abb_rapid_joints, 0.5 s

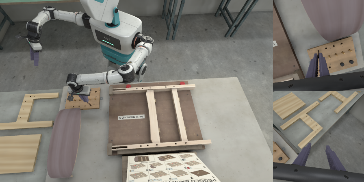R joints 93 76 -71 114 -106 93 55, 495 -418 1057, 47 -17 -87, -34 -94 0, 54. L joints 103 11 -104 73 -75 82 84, 522 35 943, 1 -1 -100, 42 -91 1, 6. Torso joints 344. Base. Camera 731 573 1911, -41 -25 -88, -51 86 0
T_ROB_R: MoveAbsJ [92.7,76.0,-71.3,113.7,-106.1,92.6,54.5], vmax, fine, tool0;
T_ROB_R: g_MoveTo 54.3;
T_ROB_L: MoveAbsJ [102.9,11.5,-104.0,73.3,-74.8,82.4,84.5], vmax, fine, tool0;
T_ROB_L: g_MoveTo 6.3;
Set_torso [344.1];
Set_base [0.0,0.0,0.0];

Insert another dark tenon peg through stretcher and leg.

T_ROB_L: MoveAbsJ [106.6,29.9,-102.3,92.2,-75.9,85.6,64.1], vmax, fine, tool0;
T_ROB_L: g_MoveTo 0.0;
Set_base [0.0,-0.1,0.0];
